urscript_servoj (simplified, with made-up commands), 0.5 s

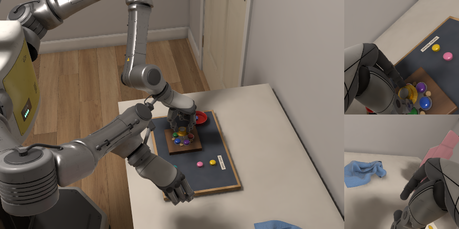R joints 100 75 -99 124 -134 85 -56, 601 -318 156, 35 -5 -94, 69 -67 29, 10, tips 17 32 122, 18 70 124, 7 46 80, -11 43 71. L joints 111 37 -120 122 51 -59 128, 603 13 82, 0 1 -100, -100 -5 0, 12, tips 15 -30 134, 17 -67 136, 7 -48 68, -11 -46 60. Torso joints 633. Base. Camera 607 -1010 1082, -3 74 -68, 100 2 -2
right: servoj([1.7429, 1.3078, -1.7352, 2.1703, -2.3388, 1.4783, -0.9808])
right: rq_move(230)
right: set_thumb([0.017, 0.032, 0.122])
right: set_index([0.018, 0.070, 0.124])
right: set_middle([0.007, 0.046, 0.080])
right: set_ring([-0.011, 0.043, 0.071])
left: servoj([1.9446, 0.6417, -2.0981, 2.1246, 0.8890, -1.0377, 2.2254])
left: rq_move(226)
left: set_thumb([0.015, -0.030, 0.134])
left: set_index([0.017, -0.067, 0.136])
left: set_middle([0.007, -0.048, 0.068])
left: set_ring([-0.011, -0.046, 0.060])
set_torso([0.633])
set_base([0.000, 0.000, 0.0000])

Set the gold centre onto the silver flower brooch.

right: servoj([1.7442, 1.3032, -1.7331, 2.1702, -2.3361, 1.4824, -0.9787])
right: rq_move(229)
right: set_thumb([0.016, 0.031, 0.122])
right: set_middle([0.007, 0.047, 0.080])
left: servoj([1.9302, 0.6402, -2.1009, 2.1194, 0.8742, -1.0386, 2.2287])
left: rq_move(255)
left: set_thumb([0.018, -0.041, 0.132])
left: set_index([0.018, -0.056, 0.132])
left: set_middle([0.007, -0.048, 0.069])
left: set_ring([-0.011, -0.045, 0.061])
